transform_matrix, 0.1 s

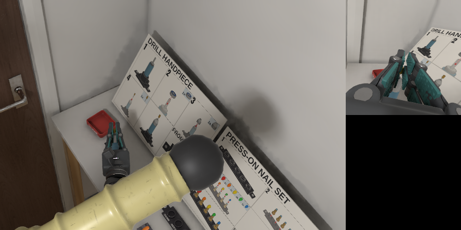R 684 -75 149, 75 67 0, 67 -75 0, 7. Camera -33 -706 1505, 52 31 -80, 58 -81 7
matrix: -0.004 0.665 0.747 0.684 0.001 -0.747 0.665 -0.075 1.000 0.003 0.002 0.149; gripper: 0.007

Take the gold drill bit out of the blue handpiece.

matrix: -0.005 0.664 0.748 0.685 0.002 -0.748 0.664 -0.075 1.000 0.005 0.002 0.158; gripper: 0.000
